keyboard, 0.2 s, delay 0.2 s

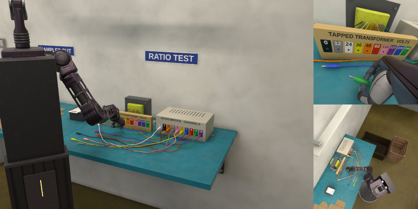R -260 686 1701, -32 89 32, 81 8 59, 3, tips 15 27 90, 16 47 92, 6 37 54, -8 35 48, -18 35 44. Base. Camera 724, 0 30 95, 100 0 0

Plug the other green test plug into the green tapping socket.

> d23 r2 s9 i1 e8 l1 x3 thumb 0 0 1 index 0 -1 -1 middle 0 0 -1 little 0 0 -1
